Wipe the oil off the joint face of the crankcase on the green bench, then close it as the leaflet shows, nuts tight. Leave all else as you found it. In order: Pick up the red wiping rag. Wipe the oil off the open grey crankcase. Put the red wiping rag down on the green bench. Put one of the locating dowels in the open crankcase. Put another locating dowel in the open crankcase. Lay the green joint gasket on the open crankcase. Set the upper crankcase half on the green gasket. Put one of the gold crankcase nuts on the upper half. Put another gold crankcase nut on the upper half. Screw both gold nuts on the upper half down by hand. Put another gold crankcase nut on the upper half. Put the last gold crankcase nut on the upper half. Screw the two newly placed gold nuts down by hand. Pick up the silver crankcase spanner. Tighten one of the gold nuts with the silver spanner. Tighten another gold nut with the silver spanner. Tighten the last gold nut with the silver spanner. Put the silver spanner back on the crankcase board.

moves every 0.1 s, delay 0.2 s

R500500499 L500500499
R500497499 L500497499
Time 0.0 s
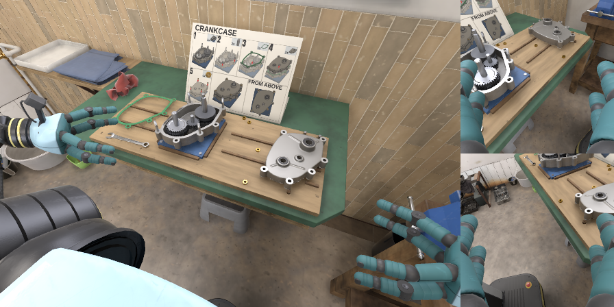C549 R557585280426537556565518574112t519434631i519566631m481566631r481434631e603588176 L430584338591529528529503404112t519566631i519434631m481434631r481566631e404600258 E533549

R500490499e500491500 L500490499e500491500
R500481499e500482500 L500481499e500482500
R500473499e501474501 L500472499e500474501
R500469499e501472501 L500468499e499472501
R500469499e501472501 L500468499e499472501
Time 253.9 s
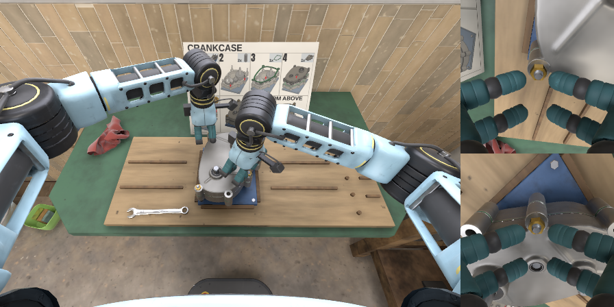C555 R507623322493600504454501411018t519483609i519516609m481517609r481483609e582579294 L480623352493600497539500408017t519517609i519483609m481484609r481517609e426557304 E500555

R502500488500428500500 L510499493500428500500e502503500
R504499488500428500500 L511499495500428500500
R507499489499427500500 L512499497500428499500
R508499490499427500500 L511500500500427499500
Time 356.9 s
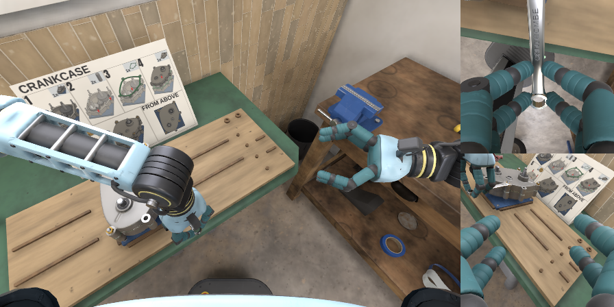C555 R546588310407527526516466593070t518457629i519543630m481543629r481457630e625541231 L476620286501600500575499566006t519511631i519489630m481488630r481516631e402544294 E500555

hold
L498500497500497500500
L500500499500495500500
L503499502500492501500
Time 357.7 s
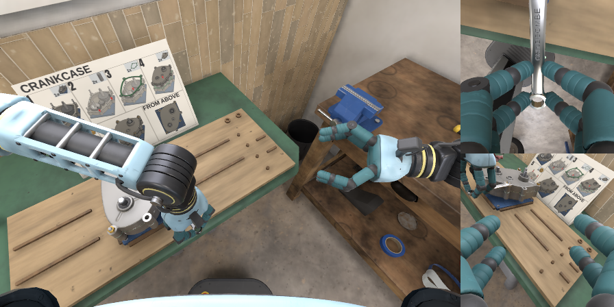C555 R546588310407527526516466593070t518457629i519543630m481543629r481457630e626541232 L478621288500600499569501572006t518511631i519489630m481486631r481514631e405545296 E500555

L507500499501496500500
L507499496
L508499495
L510497495
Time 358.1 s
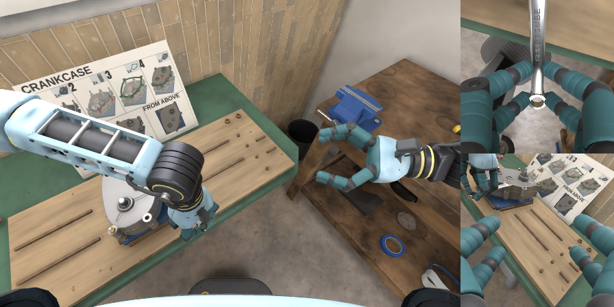C555 R546588310407527526516466593070t518457629i519543630m481543629r481457630e626541233 L480621288500600500566500576006t518511631i519489630m481486631r481514631e408545298 E500555

L512496496500498500500
L512495503500496500500
L511495513500492500500
L511495528500487500500
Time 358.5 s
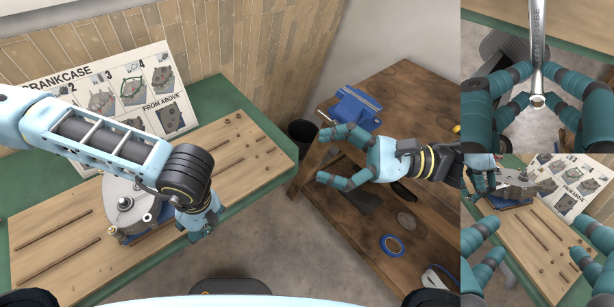C555 R546588310407527526516466593070t518457629i519543630m481543629r481457630e626541233 L484620288500600500564501577006t518511631i519489630m481486631r481514631e412545300 E500555

L513494540501481499500
L515493550501476499500
L514493557501473500500
L509493563501470500500
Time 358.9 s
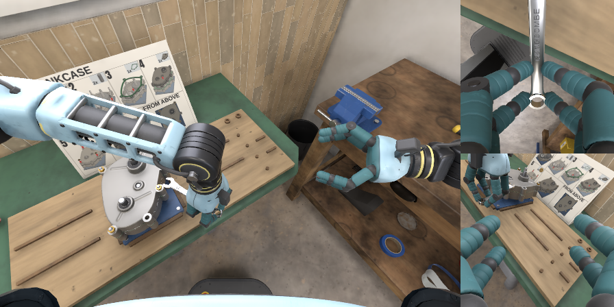C555 R546588310407527526516466593070t518457629i519543630m481543629r481457630e626541233 L489618300500600499548501588006t518511631i519489630m481486631r481514631e415545301 E500555

L500494566501468500500
L489495566501466500500e504498501
L479497563501466500500
L472498559502468500500
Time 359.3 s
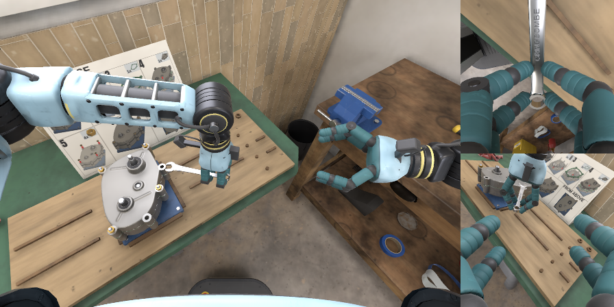C555 R546588310407527526516466593070t518457629i519543630m481543629r481457630e625541232 L490616322500600499513501599006t518511631i519489630m481486631r481514631e418546302 E500555

L468499554502470500500
L466500552502471500500
L466500550501471500500
L466500550501471500500
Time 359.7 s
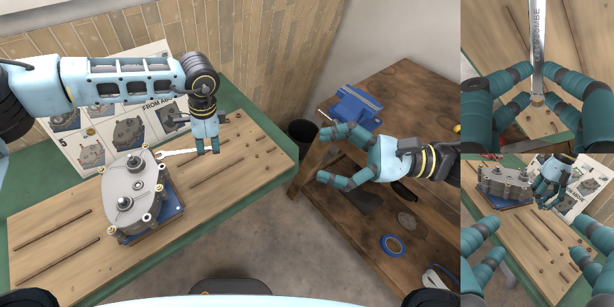C555 R546588310407527526516466593070t518457629i519543630m481543629r481457630e626541232 L481616341500600499477501597006t518511631i519489630m481486631r481514631e417546302 E500555

L466500550501471500500
L466500550501471501500
L466500550501471501500
L469500547501473501500
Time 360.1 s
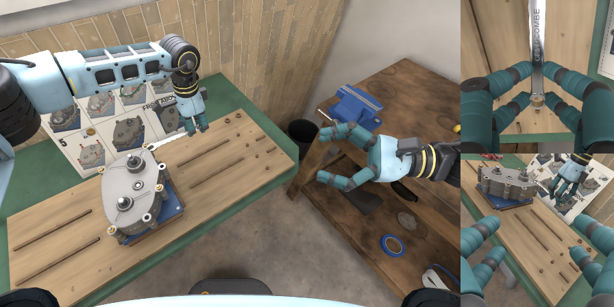C555 R546588310407527526516466593070t518457629i519543630m481543629r481457630e626541232 L470616359501600499445501584006t518511631i519489630m481486631r481514631e420548303 E500555

L471501543502475501500
L477502533502480501500
L482503522502486501500
L489506510501492501500
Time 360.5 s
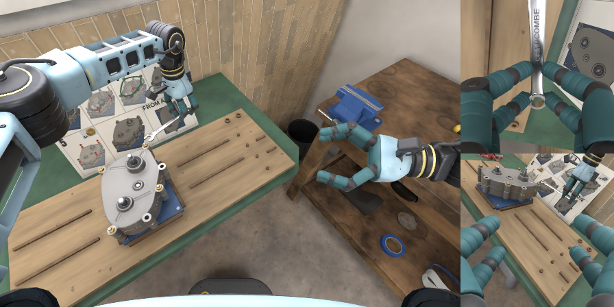C555 R546588310407527526516466593070t518457629i519543630m481543629r481457630e626541232 L461616374501600499423501564006t518511631i519489630m481486631r481514631e429551305 E500555

L493508502
hold
L498504498
hold
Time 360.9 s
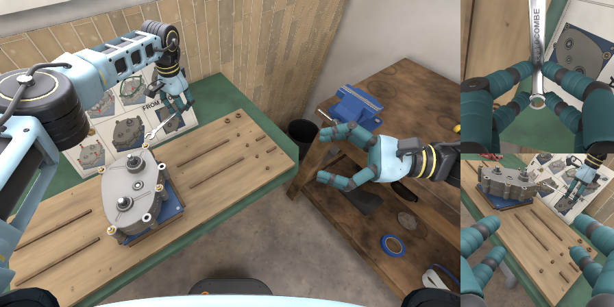C555 R546588310407527526516466593070t518457629i519543630m481543629r481457630e626541232 L458619377500600499418500558006t518511631i519489630m481486631r481514631e432553305 E500555

hold
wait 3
L498499498
L497499497
hold
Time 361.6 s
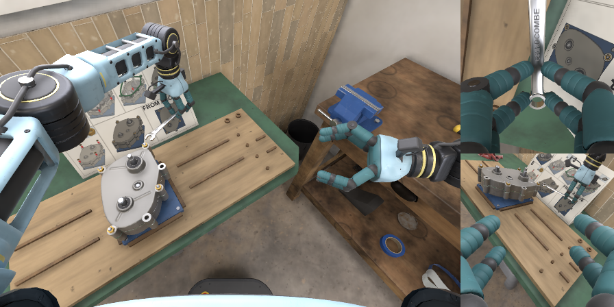C555 R546588310407527526516466593070t518457629i519543630m481543629r481457630e626541232 L458619377500600500419500558006t518511631i519489630m481486631r481514631e433553305 E500555

hold
L499499498
hold
hold
L500500497
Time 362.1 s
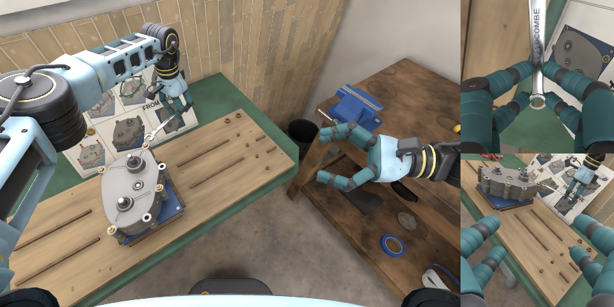C555 R546588310407527526516466593070t518457629i519543630m481543629r481457630e626541232 L457619377500600500418500558006t518511631i519489630m481486631r481514631e432553305 E500555

L500501495500501500500
L500502494500502499500
L500502493500502499500
L499501493
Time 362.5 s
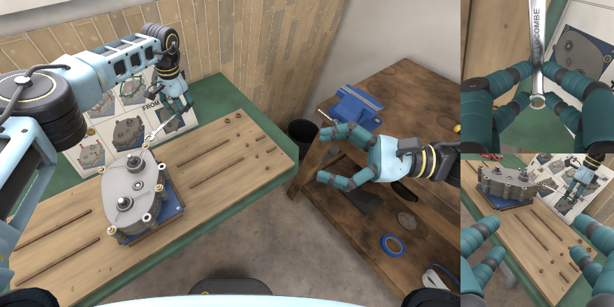C555 R546588310407527526516466593070t518457629i519543630m481543629r481457630e626541232 L458620376500600500419500558006t518511631i519489630m481486631r481514631e431553305 E500555

L499501493500501500500
L498500494
L498500495
L498499496
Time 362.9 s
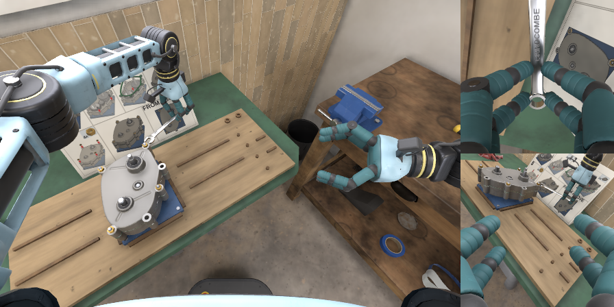C555 R546588310407527526516466593070t518457629i519543630m481543629r481457630e626541232 L458620374500600500420500560006t518511631i519489630m481486631r481514631e428553304 E500555

L498499496
hold
L497499497
L497499498500499500500
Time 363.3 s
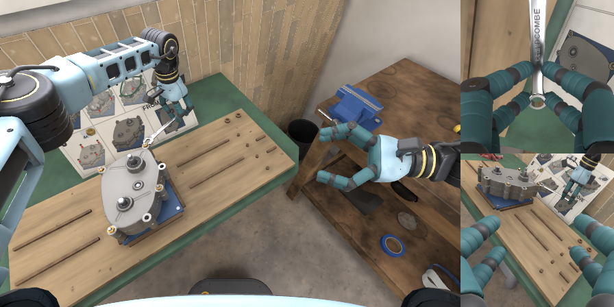C555 R546588310407527526516466593070t518457629i519543630m481543629r481457630e626541232 L458621374500600500420500560006t518511631i519489630m481486631r481514631e426553304 E500555

L496499498
L496499498500498500500
L495499498500498500500
L495499499500497500500
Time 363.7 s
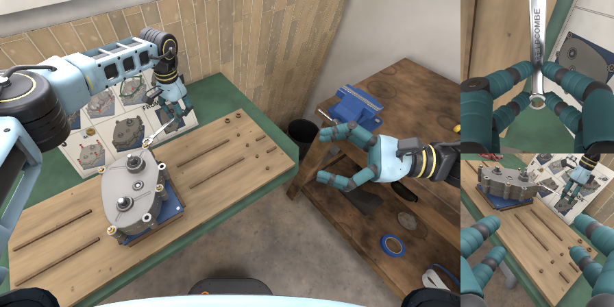C555 R546588310407527526516466593070t518457629i519543630m481543629r481457630e626541232 L457621373500600500420500560006t518511631i519489630m481486631r481514631e426552304 E500555

L494499499500497500500
L495499499500496500500
L496499499
L497499498500498500500
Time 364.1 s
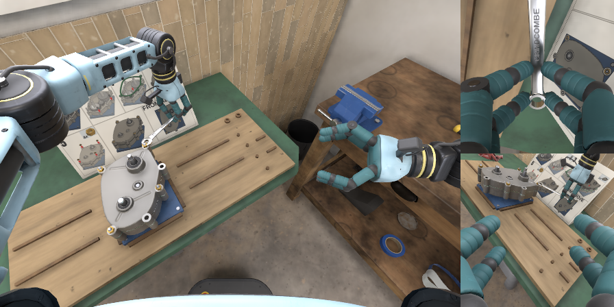C555 R546588310407527526516466593070t518457629i519543630m481543629r481457630e626541232 L455620374500600500418500557006t518511630i519489630m481486631r481514631e425552304 E500555

L498499498
hold
hold
L496499499500497500500
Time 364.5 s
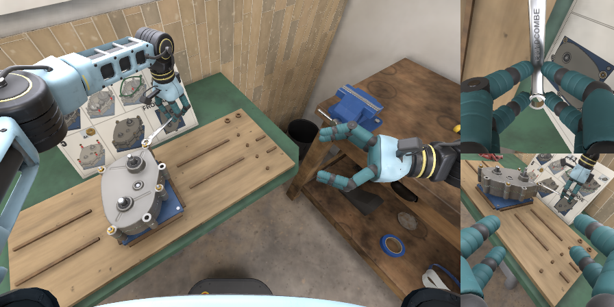C555 R546588310407527526516466593070t518457629i519543630m481543629r481457630e626541232 L455620374500600500417500555006t518511630i519489630m481486631r481514631e425552304 E500555

L494499500500495500500
L492499499500494500500
L493499497500495500500
L495499496500496500500
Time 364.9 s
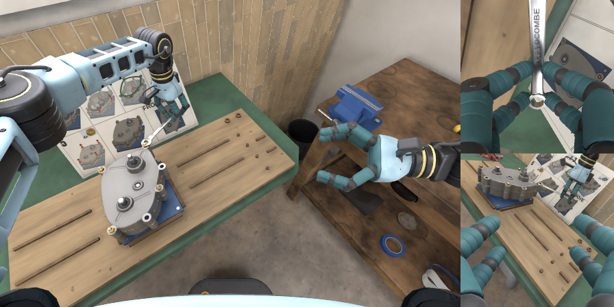C555 R546588310407527526516466593070t518457629i519543630m481543629r481457630e626541232 L454620374500600500414500551006t518511630i519489630m481486631r481514631e424552304 E500555

L497499495500498500500
L502499493500503500500
L507499491500509500500
L513499488500515500500
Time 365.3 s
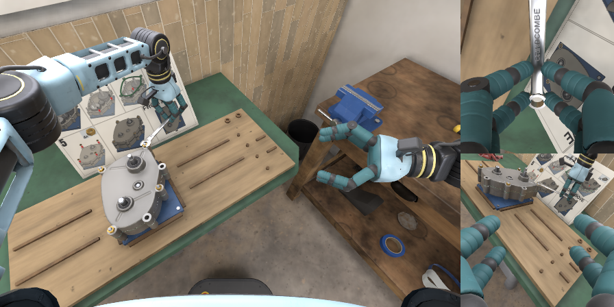C555 R546588310407527526516466593070t518457629i519543630m481543629r481457630e626541232 L453620373500600500413500549006t518511631i519489630m481486631r481514631e422552303 E500555

L517499485500519500500
L519499482500522500500t501475485i499535476m499538473r499460470
L518499480499523500500
L517499479499523500500
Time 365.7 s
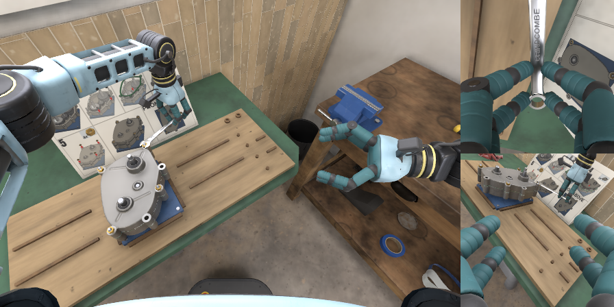C555 R546588310407527526516466593070t518457629i519543630m481543629r481457630e626541232 L458620369500600501425500566006t518511631i519489630m481486631r481514631e420551303 E500555

L515500478499522500500
L513500477500522499500
L512499476500523499500
L510499475500523500500
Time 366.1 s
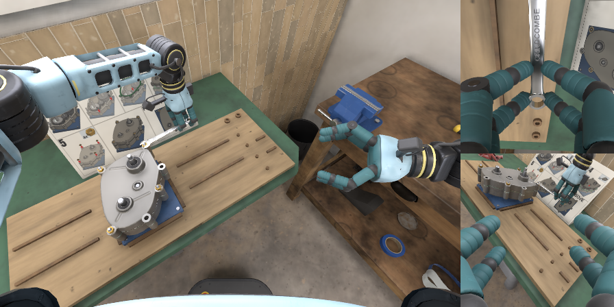C555 R546588310407527526516466593070t518457629i519543630m481543629r481457630e625541232 L464621362500600500446500584006t519511630i519489630m481486631r481514631e418550302 E500555

L509499474499523500500
L507499473499522500500e492495497
Re500499503 L505499473499522500500e491494496
L503499473500522500500
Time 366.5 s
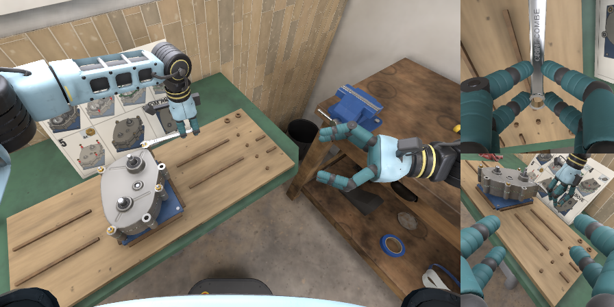C555 R546588310407527526516466593070t518457629i519543630m481543629r481457630e625541232 L468621354500600500471500596006t519511630i519489630m481486631r481514631e414550301 E500555

L501500472499523500500
L500500472499523500500
L498499473499522500500
L497499476500519500500
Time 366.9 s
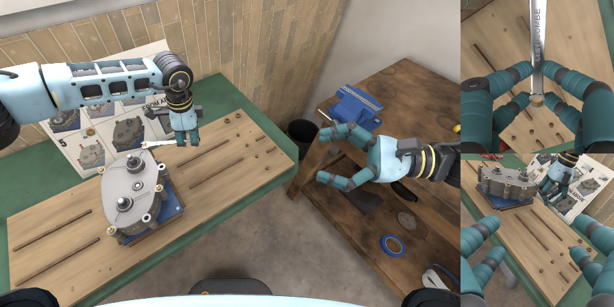C555 R546588310407527526516466593070t518457629i519543630m481543629r481457630e625540232 L470621345500600500498500600006t519511630i519489630m481486631r481514631e410548299 E500555

L496499481500515500500
L496500487500509500500
hold
L497500497499501500500
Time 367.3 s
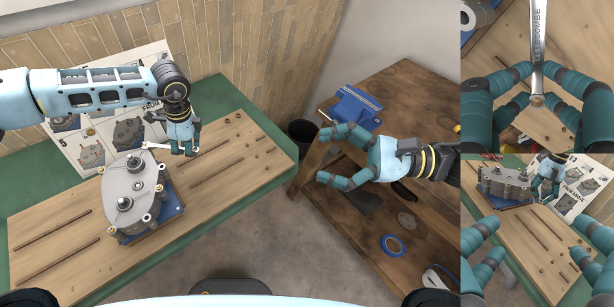C555 R546588310407527526516466593070t518457629i519543630m481543629r481457630e625540232 L469621338501600501518499598006t519511630i519489630m481486631r481514631e406548297 E500555

hold
hold
hold
L498499502500497500500
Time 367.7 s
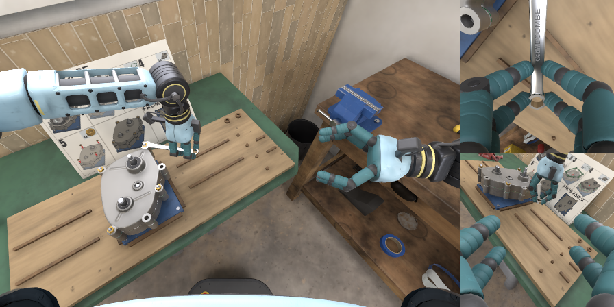C555 R546588310407527526516466593070t518457629i519543630m481543629r481457630e625540232 L469621338501600500519500598006t519511630i519489630m481486631r481514631e406548297 E500555

L498499504500495500500
L499500506500493501500
L499500506500493501500
L500500505
L502499503501497500500
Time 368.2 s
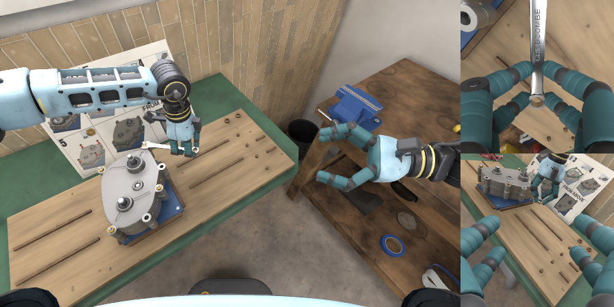C555 R546588310407527526516466593070t518457629i519543630m481543629r481457630e625540233 L469621340500600499514501599006t519511630i519489630m481486631r481514630e408548298 E500555

L505499502
L507499501
L509499500500499500500
L509498501
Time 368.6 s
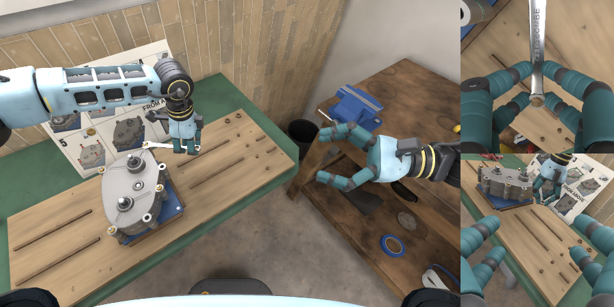C555 R546588310407527526516466593070t518457629i519543630m481543629r481457630e626540233 L471621341500600500512500599006t519511630i519489630m481486631r481514630e410548299 E500555

L509496501
L509495503501498500500
L506496506501495500500t500476486r500460471
L502497511501491500500
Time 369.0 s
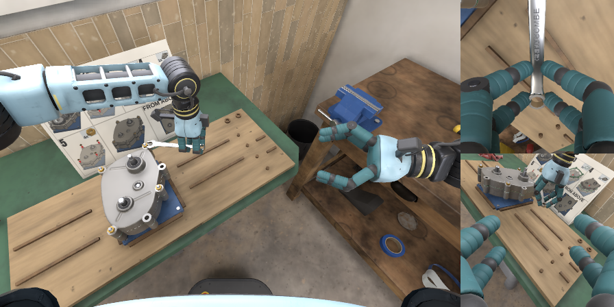C555 R546588310407527526516466593070t518457629i519543630m481543629r481457630e626540232 L475620342500600500511500599006t519511630i519489631m481486631r481514630e412548300 E500555

L499499515500488500500
L497499519500485500500
L495499523500482500500
L494499526501480500500
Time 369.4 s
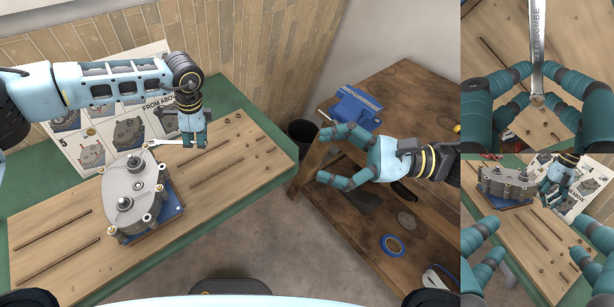C555 R546588310407527526516466593070t518457629i519543630m481543629r481457630e626540233 L475620347500600500498500600006t519511630i519489631m481486631r481514631e415548301 E500555

L492499527501478500500
L491500527501478500500
L489499525501479500500
L488499524501479500500
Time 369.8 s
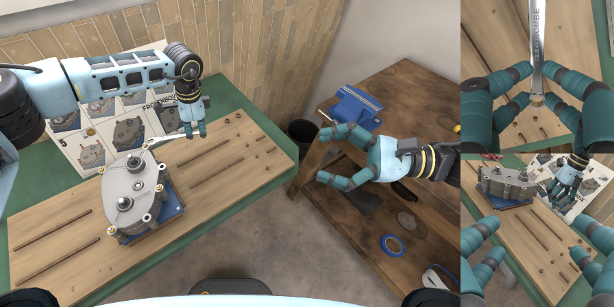C555 R546588310407527526516466593070t518457629i519543630m481543629r481457630e626540232 L473619356500600500473500596006t519511630i519489631m481486631r481514631e420550303 E500555

L486499524501479500500
L484499524500478500500
L483499523500479500500
L483499520501480500500
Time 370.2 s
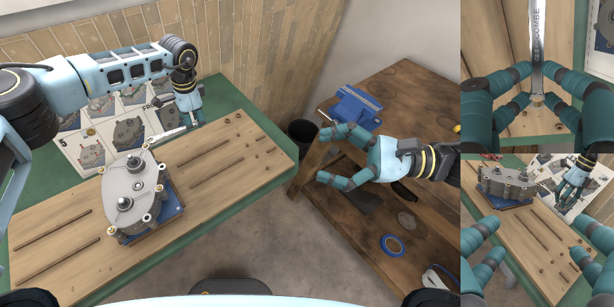C555 R546588310407527526516466593070t518457629i519543630m481543629r481457630e626540232 L469619365500600500450500587006t519511630i519489631m481486631r481514631e424551304 E500555

L485499517501483500500
L486499514501485500500
L489499510501488500500
L492499507501492500500
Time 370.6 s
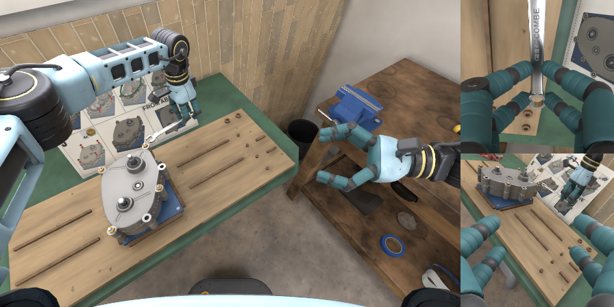C555 R546588310407527526516466593070t518457629i519543630m481543629r481457630e626540232 L464619372501600500433501574006t519511630i519489631m481486631r481514631e428552304 E500555

Lt499476487i500536475m500539472
hold
L498500499500500501500
hold
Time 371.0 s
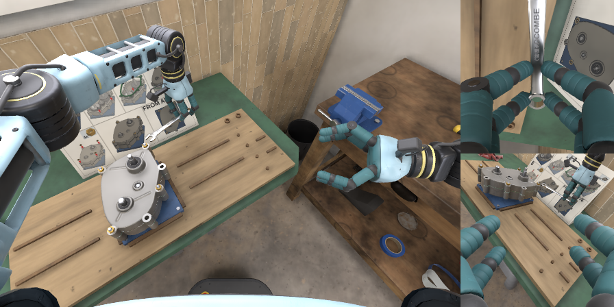C555 R546588310407527526516466593070t518457629i519543630m481543629r481457630e626540232 L462619374501600500427500569006t518511630i519489630m481486631r481514631e429553305 E500555

hold
hold
L500500496
L500501493500501500500
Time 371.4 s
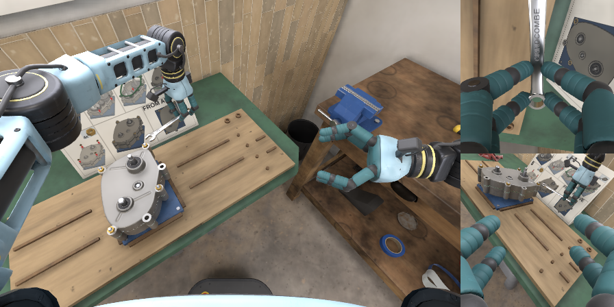C555 R546588310407527526516466593070t518457629i519543630m481543629r481457630e626540232 L462620374500600500428500569006t518511630i519489630m481486631r481514631e430553305 E500555

L501501491500502500500
L500502491500503500500
L499501492
L498501493
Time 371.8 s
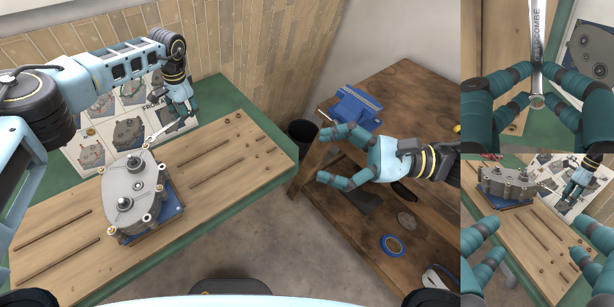C555 R546588310407527526516466593070t518457629i519543630m481543629r481457630e626540232 L462620372500600500429500570006t518511630i519489630m481486631r481514631e427552304 E500555

hold
L497499495
L498499496499500500500
L498499496
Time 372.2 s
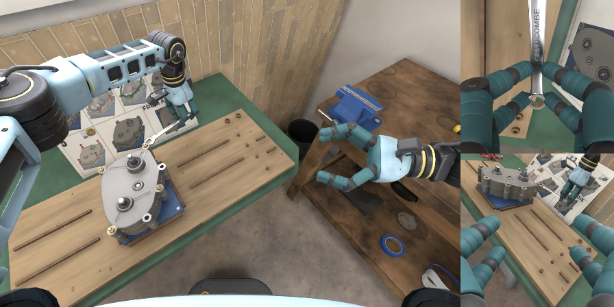C555 R546588310407527526516466593070t518457629i519543630m481543629r481457630e626540232 L462621370500600500429500571006t518511630i519489630m481486631r481514631e425552304 E500555

L498499497
L497499497
L496499498500499500500
L496499499
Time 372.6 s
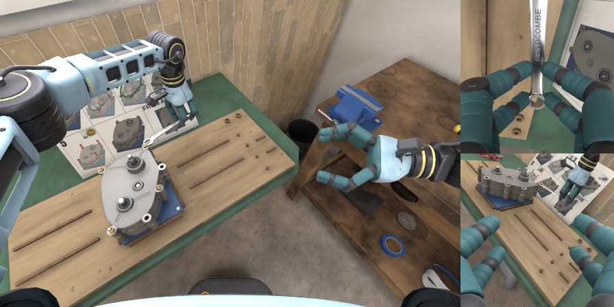C555 R546588310407527526516466593070t518457629i519543630m481543629r481457630e626540232 L462621370500600500430500571006t518511630i519489630m481486631r481514630e424552304 E500555

L496499499500498500500
L495499499500498500500
L495499499500497500500
L494499500500497500500
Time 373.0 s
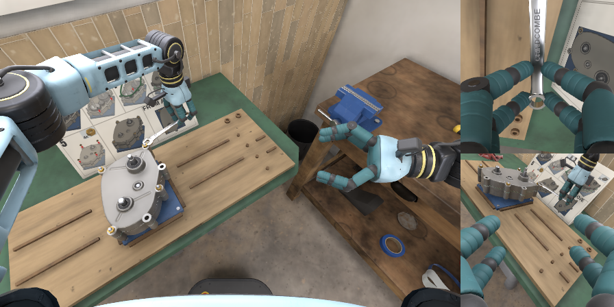C555 R546588310407527526516466593070t518457629i519543630m481543629r481457630e626540232 L461621370500600500429500570006t518511630i519489630m481486631r481514631e424552304 E500555

L495499500500496500500
L495499500
L497499499500498500500
hold
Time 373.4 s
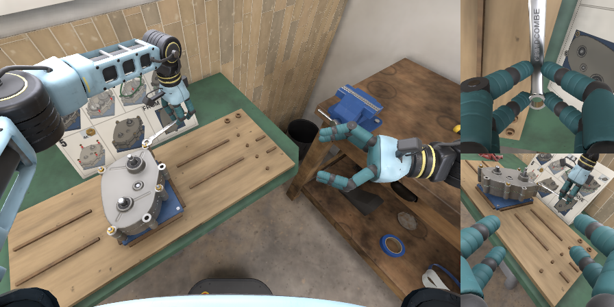C555 R546588310407527526516466593070t518457629i519543630m481543629r481457630e626540232 L459621370500600500426500567006t518511630i519489630m481486631r481514631e424552304 E500555

hold
hold
L496500499500498500500
L494500500500495500500
L492499500500494500500
